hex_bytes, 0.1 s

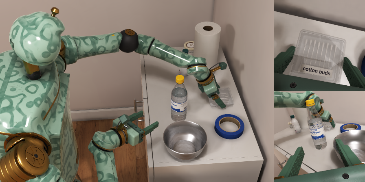R -11 933 873, 72 18 67, 68 -2 -73, 68. L 297 1042 1096, 53 85 6, 5 5 -100, 99. Camera 1870, -4 67 74, 100 5 0

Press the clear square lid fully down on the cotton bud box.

80080080080080080060E7FE7F97F8800800800307
